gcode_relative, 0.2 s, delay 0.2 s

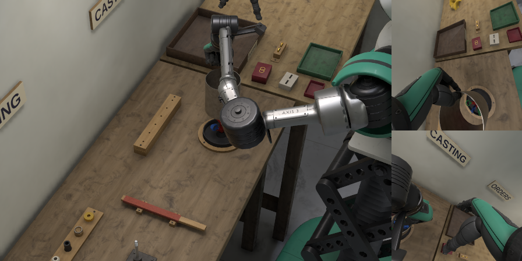R 495 -54 1166, 0 0 -100, 100 0 0, 96, tips 15 -12 123, 21 106 124, 4 106 125, -13 107 122, -28 104 102. L 483 44 1000, -17 21 -96, -59 76 27, 0, tips 14 -42 123, 16 -53 125, 6 -45 62, -10 -43 56, -22 -41 51. Camera -174 1348 2227, 35 -61 -71, -86 -51 2

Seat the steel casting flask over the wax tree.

T2 G91 G1 X-1.0 Y0.2 Z-14.3 A-0.3 B-0.2 C0.1 S0.0
